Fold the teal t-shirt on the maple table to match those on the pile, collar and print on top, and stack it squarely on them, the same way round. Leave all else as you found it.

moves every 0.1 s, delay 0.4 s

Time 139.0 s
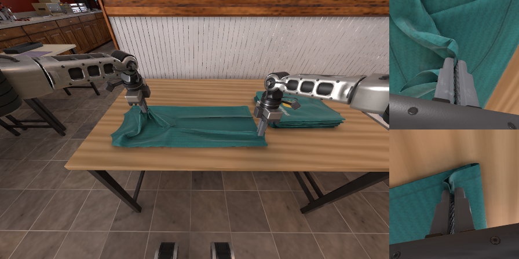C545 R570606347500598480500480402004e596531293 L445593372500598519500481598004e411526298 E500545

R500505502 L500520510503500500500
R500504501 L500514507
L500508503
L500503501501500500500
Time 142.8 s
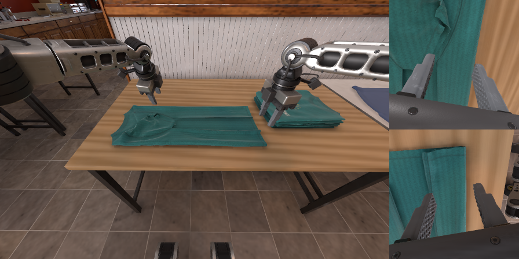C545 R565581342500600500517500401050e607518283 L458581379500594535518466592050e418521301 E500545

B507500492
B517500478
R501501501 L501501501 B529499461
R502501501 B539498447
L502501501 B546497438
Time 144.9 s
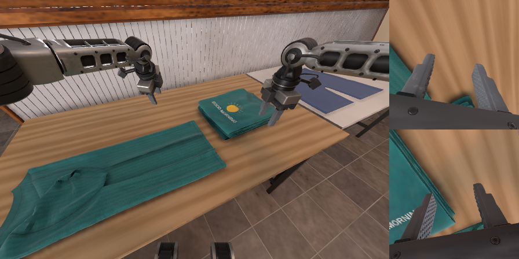C545 R565581342500600500517500401050e607518283 L458581379500594534518466592050e418521301 E500545

R495500497500492500500 L505500497498504501500
R493500497500489500500 L507500496498505501500
R492500496500487500500 L509501495498507502500
R491501495500487500500 L510501495497508502500
R490501495500486500500 L510501495497507502500
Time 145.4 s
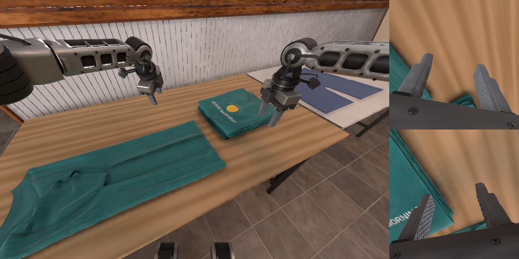C545 R565581341500600500520500402055e607518283 L459581379500594534520467592055e419521301 E500545

R490501495500486500500 L510502495497507502500
R490500495500486500500 L510502495497508502500
R489501495500486500500 L510502495497508501500
R489501494500486500500 L510502496497507501500
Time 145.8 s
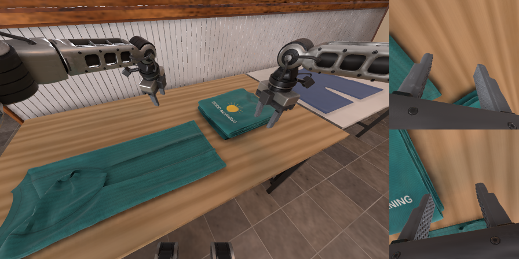C545 R561581339500600500537500407055e606518284 L462581377501595531530471591055e420521302 E500545

R489501494500486500500 L510502496497507502500
R489502494500486500500 L510502495497507502500
R489502495500486500500 L509503495498507502500
R488501495500486500500 L510503496498508502500
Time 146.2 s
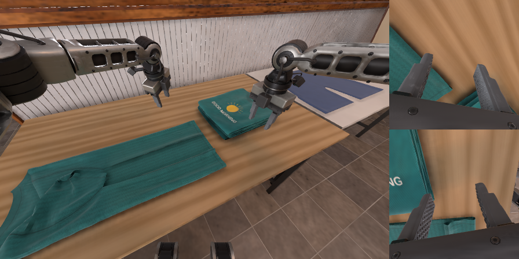C545 R557581337500600500556500417055e605518285 L467582375501597526540476588055e423521303 E500545

R488501494500487500500 L510503495497508502500
R488502494500487500500e496497503 L510504495497507502500
R488503494500486500500 L510505496497507502500
R488502494499486500500 L510504496497507502500
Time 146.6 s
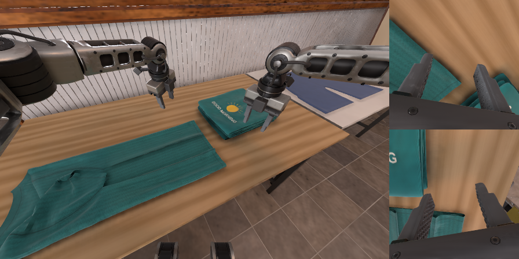C545 R552582335500600500572500431055e604519286 L471583373501598522550480584055e427522304 E500545

R487503494499486500500 L511504495497508501500
R487503494500486500500 L510504496497508501500
R487503493500486501500 L510505496497507502500
R487503493500486501500 L510505496498507502500
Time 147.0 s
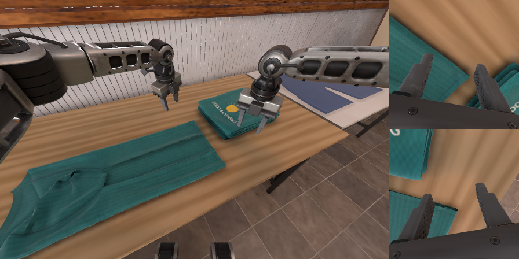C545 R547583332500600500585500448055e602518287 L475585371501598518560485579055e431523305 E500545

R487503494500486500500 L510505496498507502500
R486504494500486500500 L510505496497507502500
R486504493500486500500 L511506496497508502500
R487504493500486500500 L511506496497508502500
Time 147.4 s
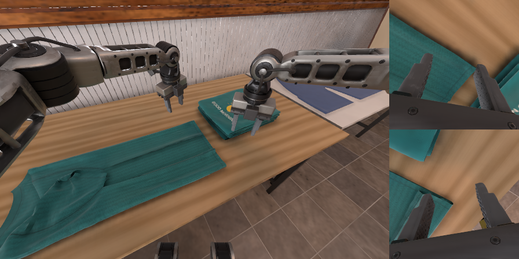C545 R542584330500600500593500464055e600519289 L479586369500599514568490572055e435524305 E500545

R486504493500486500500 L510506496497507501500
R486505493500487500500 L510507496497507501500
R486505494500487500500 L510508496498507501500
R486505494500486500500e492500505 L511511497498506501500
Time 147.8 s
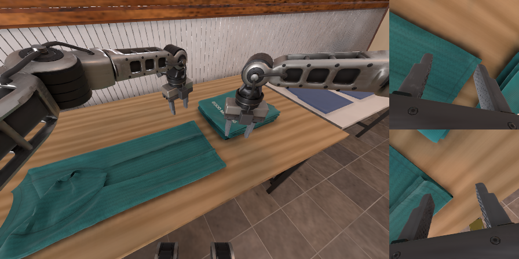C545 R535585327500600500599500487055e597520292 L484589367498600509577495564055e440526306 E500545

R486508493500486501500e491500505 L510513497497506501500
R485516493500486502500 L510516496497506500500
R485524493499487502500 L510518497497506500500
R485528493499488501500 L510518498497505500500
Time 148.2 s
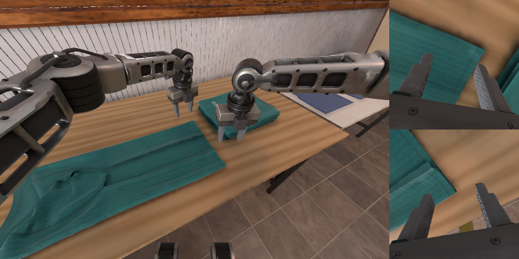C545 R529588324500600500600500508055e594521294 L489592365497600505583499555055e446528306 E500545

R487528494500489501500 L509516498498505500500
R489522495500492501500 L507512498499504500500
R492516496500494501500 L505509499499502500500
R496508498 L502505499499501500500
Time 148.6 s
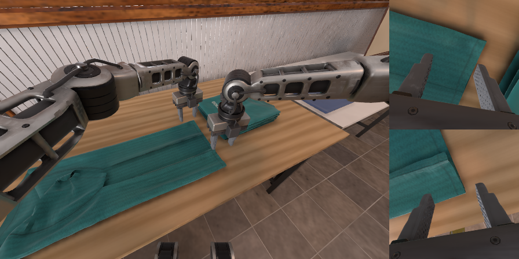C545 R523594321498600499596502529055e590523297 L493598364497600501588502547055e453533306 E500545

hold
hold
hold
hold
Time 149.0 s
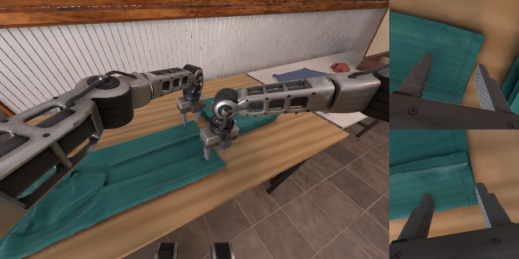C545 R518604319497600499591503541055e586529299 L496604363497600499591503542055e459537305 E500545

hold
Le498508499
Le499512499
L500501500e500512498
Le502511498
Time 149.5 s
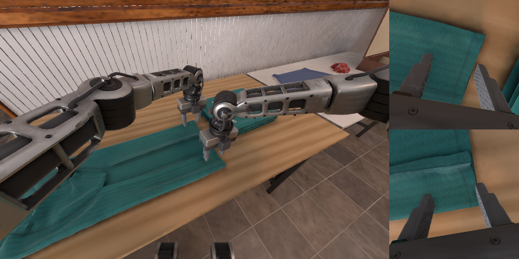C545 R518604318497600499591503542055e586529299 L496604363497600498591503542055e459537304 E500545

Le501511497
Le501510497
Le502509497
Le503510496
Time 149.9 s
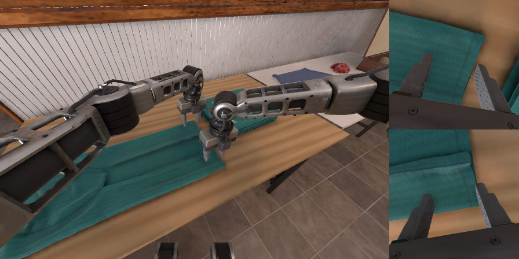C545 R518604318497600499591503542055e586529299 L496604363497600498591503542055e459541304 E500545

hold
Le505509496
hold
Le506509495
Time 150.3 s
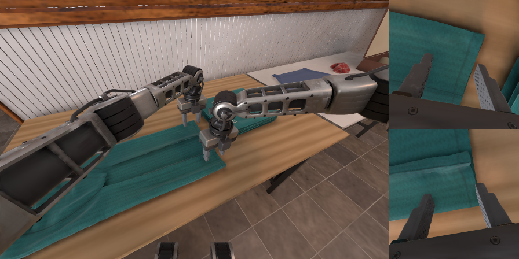C545 R518604318497600499591503542055e586529299 L496604363497600498591503542055e459546303 E500545

Le507508495
Le508508495
R500501500
R501503501 L501503500
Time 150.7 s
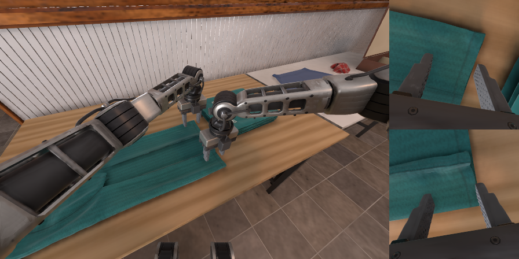C545 R518604318497600499591503542055e586529299 L496604363497600498591503542055e461549302 E500545

R501505501 L501505501
R502507501 L502507501
R502510501 L503509502
R502512502 L504511502
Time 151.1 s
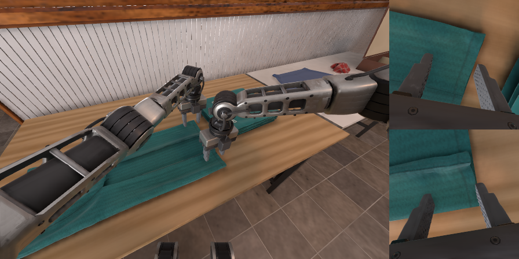C545 R518604319497600499591503542055e586529299 L496604363497600498591503542055e464552300 E500545

R502512502 L504512502
R502511502 L503511502e517480497
R502510501 L503509499e518479496
R502507501 L502507499501500500500e510490499
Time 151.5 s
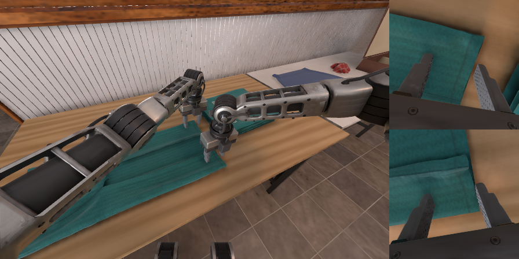C545 R518608319497600499591503542055e586531299 L498608363497600498591504542055e466550300 E500545

R501504501 L502505499e500502500
R501503500
hold
hold
